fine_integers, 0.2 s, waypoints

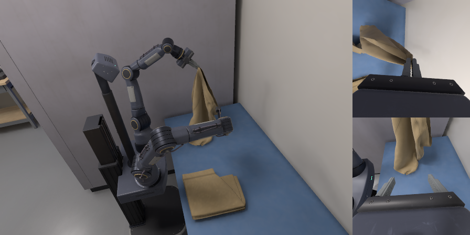R 499 -85 289, 0 77 -64, 100 -1 0, 90. L 493 211 548, 71 0 -71, 71 -1 71, 3. Base. Camera 234 -966 1049, 5 81 -58, 98 -17 -14
49898,-8501,28861,-17095,-16983,-7953,9024,49325,21088,54762,17688,17556,7313,349,0,0,0

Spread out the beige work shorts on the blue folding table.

49878,-8515,28851,-17097,-16983,-7947,9024,49298,21077,54831,17665,17544,7319,495,0,-9,-3
